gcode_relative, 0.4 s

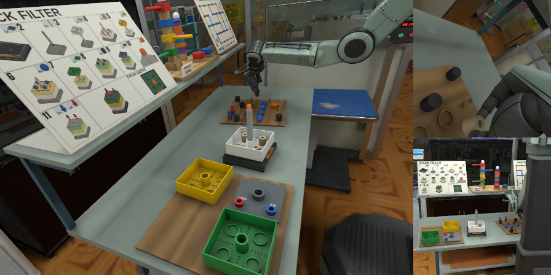R 718 -133 87, -17 -20 -97, 62 -78 5, 9, tips 20 37 148, 21 76 150, 8 53 77, -14 51 69. Base. Camera 316 914 494, 50 -70 -50, -85 -52 -12

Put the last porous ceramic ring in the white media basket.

G91 G1 X-18.3 Y75.3 Z34.1 A1.0 B-1.8 C1.5 S0.0
M100 (middle) 0.0 0.6 -0.9
M100 (ring) 0.0 0.8 -1.0
